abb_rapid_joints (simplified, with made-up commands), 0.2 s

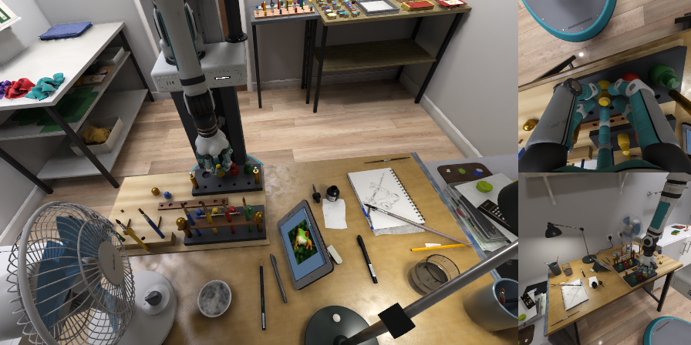R joints -15 28 136 -1 14 -2, 403 93 67, 3 0 -100, 95 30 3, 28, tips 0 -22 146, 21 -7 146, 13 18 146, -13 18 146, -21 -7 146. Torso joints 698. Base. Camera 964 244 668, -65 -2 -76, 6 100 -7
MoveAbsJ [-15.1,28.2,136.3,-0.6,14.0,-2.0], v10, fine, tool0;
g_MoveTo 27.8;
Set_thumb [0.0,-21.7,146.1];
Set_index [21.0,-6.7,146.3];
Set_middle [13.1,17.5,146.4];
Set_ring [-13.0,18.0,146.4];
Set_little [-20.5,-6.9,146.3];
Set_torso [698.5];
Set_base [0.0,0.0,0.0];

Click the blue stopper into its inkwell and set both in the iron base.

MoveAbsJ [-15.2,27.5,136.4,-0.6,14.4,-2.0], v20, fine, tool0;
g_MoveTo 27.4;
Set_thumb [0.0,-21.3,146.3];
Set_index [20.7,-6.6,146.1];
Set_middle [13.3,17.6,146.3];
Set_ring [-12.2,17.8,146.5];
Set_little [-20.3,-7.0,146.3];
Set_base [-0.1,0.1,0.0];
